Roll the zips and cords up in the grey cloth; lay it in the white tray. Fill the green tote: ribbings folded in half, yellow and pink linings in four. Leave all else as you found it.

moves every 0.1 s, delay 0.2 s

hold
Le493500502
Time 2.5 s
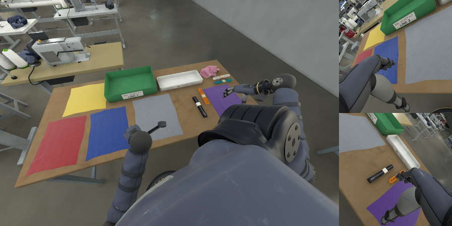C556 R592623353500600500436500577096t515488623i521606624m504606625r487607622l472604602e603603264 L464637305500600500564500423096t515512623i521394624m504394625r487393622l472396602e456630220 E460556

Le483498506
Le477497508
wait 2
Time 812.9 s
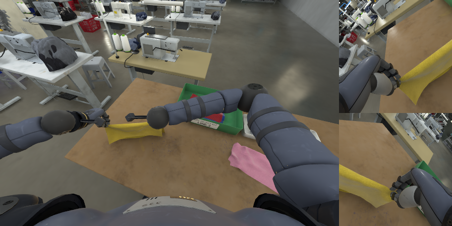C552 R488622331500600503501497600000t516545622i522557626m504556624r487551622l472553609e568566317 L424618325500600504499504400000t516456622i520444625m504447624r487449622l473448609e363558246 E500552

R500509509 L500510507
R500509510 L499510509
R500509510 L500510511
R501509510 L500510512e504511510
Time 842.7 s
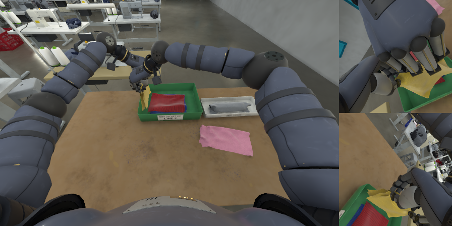C552 R467593362496596527400498494000t516544622i522558625m505558625r487554622l473556609e563542319 L465593388500596528400502494000t516456622i521442625m504442624r487446622l473444609e407566309 E500552

R505514517508500500500 L506513518508500501500
R504516515508501501500 L504516515508500500500
R502518510506501501500 L502518510506500500500
R500517505504500500500 L500518506505499500500
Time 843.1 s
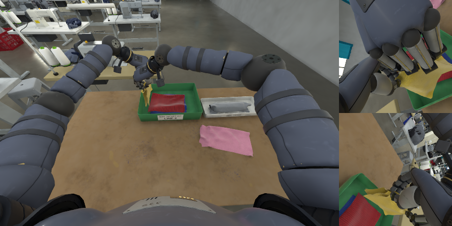C552 R469597371496592538400498494000t516544622i522558625m505558625r487554622l473556609e564545319 L468597396500592538400502494000t516456622i521442625m504442624r487446622l473444609e411569310 E500552

R499516503503500500500 L500516503
R500514502503500500500 L499514501502500500500
R500513500 L500512501502500500500
R500510500 L500510500
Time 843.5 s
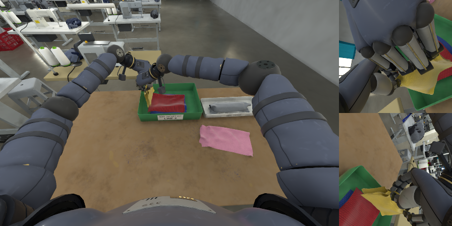C552 R469604374496590544400498494000t516544622i522558625m505558625r487554622l473556609e564549319 L468605399499590544400502494000t516456622i521442625m504442624r487446622l473444609e411573309 E500552

R500507500501500500500e499501500 L500507500501500500500
R500505500e500499500 L500505500
R500506500e499501500 L501507500
R502508500 L502509500
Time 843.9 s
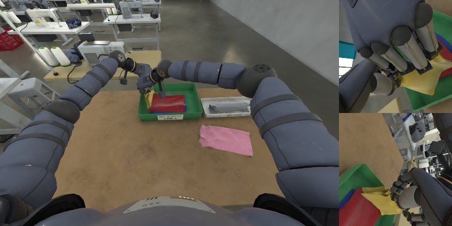C552 R469609374496589545400498494000t516544622i522558625m505558625r487554622l473556609e563550319 L468608400499589546400502494000t516456622i521442625m504442624r487446622l473444609e411575308 E500552

R503509500 L503509500e500500500
R504508500 L504508500e501499501
R506507500 L505507500e503502501
R508507500 L508507500
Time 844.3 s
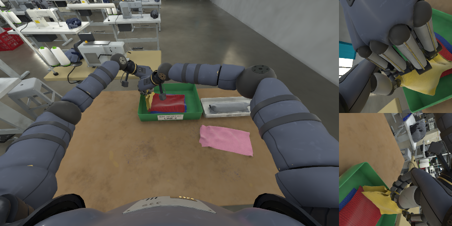C552 R470612374496589545400498494000t516544622i522558625m505558625r487554622l473556609e564552319 L469612400499589545400502494000t516456622i521442625m504442624r487446622l473444609e411575308 E500552

R510507500 L510506500
R510507500 L511507500
R511507501 L511507500
R511507501 L510506501
